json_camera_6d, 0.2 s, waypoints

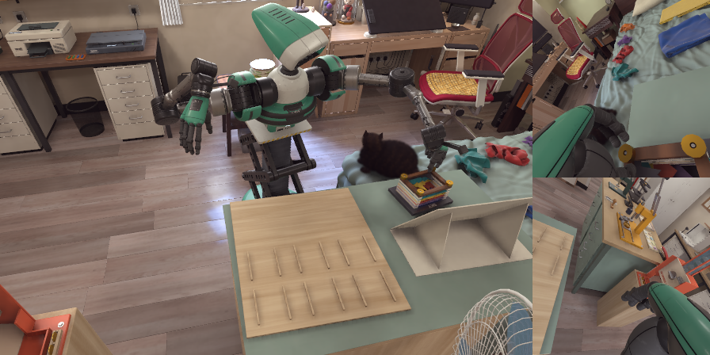R -204 -119 1069, 0 75 66, -27 64 -72, 96, tips 15 -12 123, 21 106 124, 4 106 125, -13 107 122, -28 104 102. L 651 -42 1293, 1 76 65, -72 46 -52, 29, tips 14 -25 124, 23 -69 126, 6 -69 125, -10 -40 66, -21 -39 59. Base. Camera 925, 0 -75 -66
{"right": {"position": [-0.204, -0.119, 1.069], "rotation": [0.963, 0.176, -0.202, -0.268, 0.637, -0.723], "gripper": 0.096, "thumb": [0.015, -0.012, 0.123], "index": [0.021, 0.106, 0.124], "middle": [0.004, 0.106, 0.125], "ring": [-0.013, 0.107, 0.122], "little": [-0.028, 0.104, 0.102]}, "left": {"position": [0.651, -0.042, 1.293], "rotation": [0.695, 0.465, -0.548, -0.719, 0.457, -0.524], "gripper": 0.029, "thumb": [0.014, -0.025, 0.124], "index": [0.023, -0.069, 0.126], "middle": [0.006, -0.069, 0.125], "ring": [-0.010, -0.040, 0.066], "little": [-0.021, -0.039, 0.059]}, "base": [0.000, 0.000, 0.000]}

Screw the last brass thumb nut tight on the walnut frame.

{"right": {"position": [-0.204, -0.119, 1.069], "rotation": [0.964, 0.175, -0.202, -0.267, 0.638, -0.722], "gripper": 0.096, "thumb": [0.015, -0.012, 0.123], "index": [0.021, 0.106, 0.124], "middle": [0.004, 0.106, 0.125], "ring": [-0.013, 0.107, 0.122], "little": [-0.028, 0.104, 0.102]}, "left": {"position": [0.651, -0.041, 1.295], "rotation": [0.935, 0.231, -0.268, -0.354, 0.619, -0.701], "gripper": 0.029, "thumb": [0.015, -0.025, 0.124], "index": [0.023, -0.069, 0.126], "middle": [0.006, -0.069, 0.125], "ring": [-0.010, -0.040, 0.066], "little": [-0.021, -0.039, 0.058]}, "base": [0.000, 0.000, 0.000]}
